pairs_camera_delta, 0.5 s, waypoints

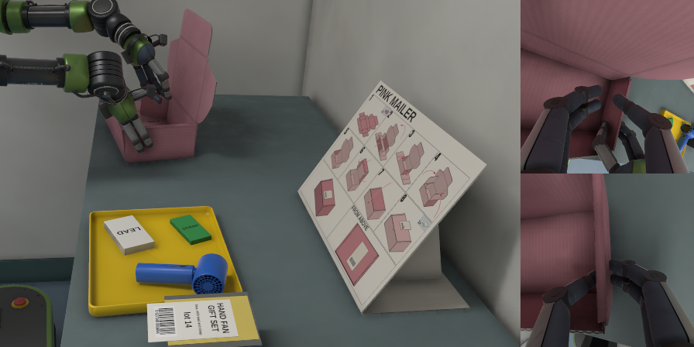R -275 -71 1357, 30 73 62, 41 49 -77, 3, tips 0 -11 142, 12 9 144, -12 9 144. L -234 -192 1407, 45 85 27, 54 -2 -84, 15, tips 0 16 145, 12 -16 147, -12 -16 146. Base. Camera 584, 9 -90 -43

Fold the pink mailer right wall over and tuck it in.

R: position x=-1 y=+6 z=+4 rotation rx=+0.0 ry=-0.3 rz=+0.3 grip=-3 thumb thumb_x=+0 thumb_y=+18 thumb_z=-9 index index_x=+0 index_y=-15 index_z=-7 middle middle_x=+0 middle_y=-16 middle_z=-7 | L: position x=+38 y=+47 z=-52 rotation rx=-5.1 ry=-2.5 rz=-2.0 grip=-1 thumb thumb_x=+0 thumb_y=-1 thumb_z=-1 index index_x=+0 index_y=+0 index_z=+0 middle middle_x=+0 middle_y=+0 middle_z=+0 | base forward=+0 left=+0 turn_left=+0.0
